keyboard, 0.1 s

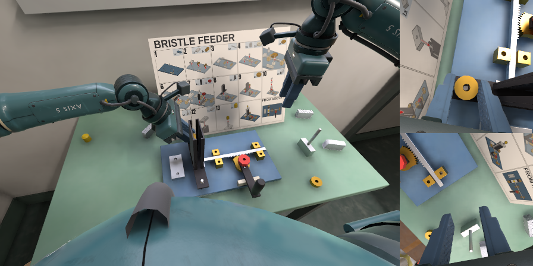R 217 276 348, 0 100 0, 14 0 99, 32. L -25 393 320, 57 82 10, 17 0 -99, 29. Base. Head -12 50. Camera 1257, 0 77 64, 100 0 0

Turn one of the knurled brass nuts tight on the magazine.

L> x29
